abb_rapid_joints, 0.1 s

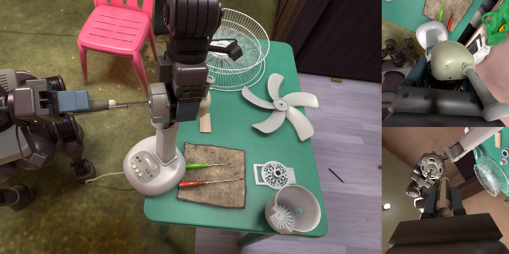R joints 63 4 -70 90 -1 -18 169, 455 341 1034, 22 97 -6, -42 4 -91, 25. L joints 66 102 -74 104 104 -59 93, 532 515 1053, 20 -12 -97, 96 -20 22, 74. Torso joints 247. Camera 788 368 1447, -42 30 -86, 43 90 10
T_ROB_R: MoveAbsJ [63.0,3.5,-70.2,89.8,-1.3,-17.6,169.3], vmax, fine, tool0;
T_ROB_R: g_MoveTo 24.9;
T_ROB_L: MoveAbsJ [66.1,102.1,-73.8,104.1,104.4,-58.7,93.2], vmax, fine, tool0;
T_ROB_L: g_MoveTo 74.4;
Set_torso [247.1];

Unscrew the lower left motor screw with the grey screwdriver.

T_ROB_R: MoveAbsJ [63.0,3.1,-70.3,89.0,-2.9,-17.0,170.5], vmax, fine, tool0;
T_ROB_R: g_MoveTo 0.0;
T_ROB_L: MoveAbsJ [66.1,102.1,-73.6,103.5,106.3,-59.2,92.2], vmax, fine, tool0;
T_ROB_L: g_MoveTo 65.0;
